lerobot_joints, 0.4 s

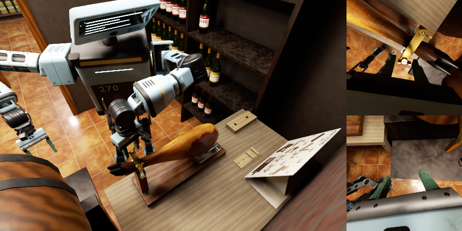R joints 18 108 -37 135 -106 22 8, 338 -368 175, 42 32 -85, 61 -79 1, 75. L joints 126 16 -108 89 -68 79 106, 477 46 307, 0 0 -100, 62 -78 0, 44. Torso joints 488. Base. Camera 944 121 942, -70 14 -70, 19 98 1
{"right_j1.pos": 17.9, "right_j2.pos": 108.4, "right_j3.pos": -36.9, "right_j4.pos": 134.6, "right_j5.pos": -106.0, "right_j6.pos": 21.9, "right_j7.pos": 8.0, "right_grip.pos": 68, "left_j1.pos": 126.5, "left_j2.pos": 15.9, "left_j3.pos": -108.4, "left_j4.pos": 89.2, "left_j5.pos": -68.4, "left_j6.pos": 79.2, "left_j7.pos": 106.3, "left_grip.pos": 40, "t1.pos": 487.8, "forward.pos": 0.0, "left.pos": 0.0, "turn_left.pos": 0.0}

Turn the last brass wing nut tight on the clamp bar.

{"right_j1.pos": 17.7, "right_j2.pos": 108.1, "right_j3.pos": -36.9, "right_j4.pos": 134.5, "right_j5.pos": -106.2, "right_j6.pos": 22.0, "right_j7.pos": 8.1, "right_grip.pos": 68, "left_j1.pos": 127.5, "left_j2.pos": 15.3, "left_j3.pos": -110.2, "left_j4.pos": 89.1, "left_j5.pos": -67.0, "left_j6.pos": 78.0, "left_j7.pos": 117.8, "left_grip.pos": 3, "t1.pos": 488.7, "forward.pos": -0.1, "left.pos": -0.2, "turn_left.pos": 0.0}
